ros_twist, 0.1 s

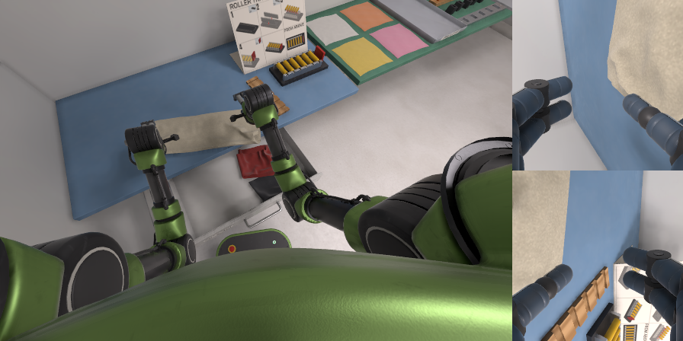R 670 -31 926, 81 29 -51, 47 21 86, 43, tips 0 -31 146, 12 30 147, -12 30 147. L 582 320 926, 83 30 -47, -48 -3 -87, 44, tips 0 31 146, 12 -30 147, -12 -30 146. Base. Head -9 66. Camera 92 -8 1544, 40 -6 -91, -15 -99 0

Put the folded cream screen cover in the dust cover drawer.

right_twist: {linear: {x: 0.007, y: 0.024, z: 0.002}, angular: {x: 0.43, y: 0.24, z: -0.31}}
right_gripper: {position: 0.044}
right_thumb: {thumb_x: 0.000, thumb_y: 0.000, thumb_z: 0.000}
right_index: {index_x: 0.000, index_y: 0.000, index_z: 0.000}
right_middle: {middle_x: 0.000, middle_y: 0.000, middle_z: 0.000}
left_twist: {linear: {x: -0.008, y: -0.023, z: -0.005}, angular: {x: 0.48, y: 0.20, z: -0.26}}
left_gripper: {position: 0.044}
left_thumb: {thumb_x: 0.000, thumb_y: 0.000, thumb_z: 0.000}
left_index: {index_x: 0.000, index_y: 0.000, index_z: 0.000}
left_middle: {middle_x: 0.000, middle_y: 0.000, middle_z: 0.000}
cmd_vel: {linear: {x: 0.000, y: 0.000}, angular: {z: 0.00}}
head: {pan: 0.00, tilt: 0.00}
